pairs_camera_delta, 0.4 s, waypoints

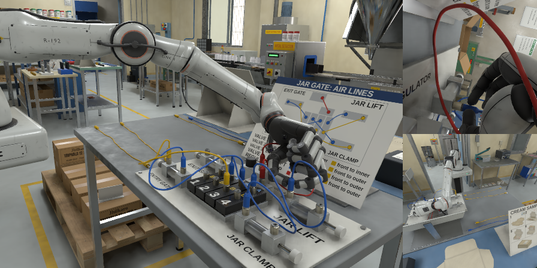R 200 117 712, -42 65 -64, 87 9 -48, 1, tips 24 51 154, 26 83 155, 9 62 97, -14 57 87, -30 57 78. Base. Camera 390, 2 -96 -29

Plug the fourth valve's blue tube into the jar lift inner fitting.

position x=+11 y=-34 z=+11 rotation rx=-0.2 ry=-0.4 rz=+0.5 grip=+14 thumb thumb_x=+1 thumb_y=-10 thumb_z=+1 index index_x=-2 index_y=+8 index_z=+1 middle middle_x=-1 middle_y=-1 middle_z=+8 ring ring_x=+0 ring_y=+0 ring_z=+7 little little_x=+0 little_y=-1 little_z=+4 | base forward=-1 left=-1 turn_left=+0.0
